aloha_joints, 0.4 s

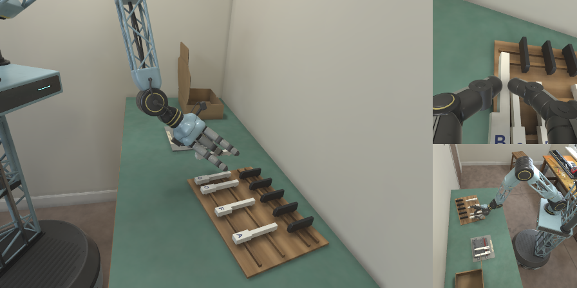R joints -25 46 -16 122 -23 -42 95, 775 189 112, 71 32 -63, 54 -82 20, 6, tips 0 -16 175, 30 99 175, 0 14 177, -30 100 175. Torso joints 580. Base. Camera 879 -593 555, -12 87 -47, 98 18 10
[-0.429, 0.802, -0.276, 2.134, -0.406, -0.737, 1.664, 0.04, 0.000, -0.016, 0.175, 0.030, 0.099, 0.175, 0.000, 0.014, 0.177, -0.030, 0.100, 0.175, 0.580, 0.000, 0.000, 0.000]

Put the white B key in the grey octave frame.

[-0.659, 0.793, -0.299, 2.193, -0.116, -0.723, 1.596, 0.00, 0.000, 0.001, 0.168, 0.030, 0.099, 0.175, 0.000, -0.013, 0.164, -0.030, 0.099, 0.175, 0.579, 0.000, 0.000, 0.000]
